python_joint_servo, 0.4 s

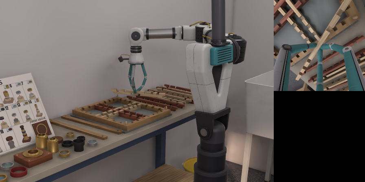R joints 99 44 -96 84 -83 88 -73, 583 -184 95, -4 4 -100, 38 -92 -5, 7, tips 0 -14 199, 5 6 198, -5 6 197. Torso joints 308. Base. Camera -864 1458 689, 64 -73 -26, -75 -66 0
arm.servo_j([1.724, 0.762, -1.676, 1.462, -1.454, 1.537, -1.274])
arm.gripper.move(0.007)
arm.move_thumb(0.000, -0.014, 0.199)
arm.move_index(0.005, 0.006, 0.198)
arm.move_middle(-0.005, 0.006, 0.197)
torso.move(0.308)
base.move(0.000, 0.000, 0.000)

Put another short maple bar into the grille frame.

arm.servo_j([1.723, 0.608, -1.671, 1.561, -1.447, 1.560, -1.738])
arm.gripper.move(0.000)
arm.move_thumb(0.000, -0.003, 0.195)
arm.move_index(-0.003, -0.003, 0.194)
arm.move_middle(0.002, -0.001, 0.194)
